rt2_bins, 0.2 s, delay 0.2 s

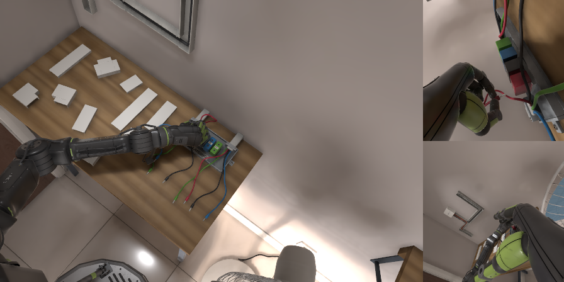R 307 -169 384, -11 99 -1, 99 11 -1, 96, tips 15 -12 123, 21 106 124, 4 106 125, -13 107 122, -28 104 102. L 682 274 74, 86 38 -33, -43 90 -7, 0, tips 18 -37 107, 19 -53 109, 6 -46 62, -11 -43 56, -22 -42 51. Base. Camera 321 -88 1043, 33 27 -90, 80 -59 11

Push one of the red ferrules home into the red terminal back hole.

0 128 128 128 128 128 128 0 128 128 128 128 128 128 128 128 128 128 128 128 128 128 128 129 127 121 128 128 128 255 128 128 128 128 128 128 128 128 128 128 128 128 128 128 128 128 128 128
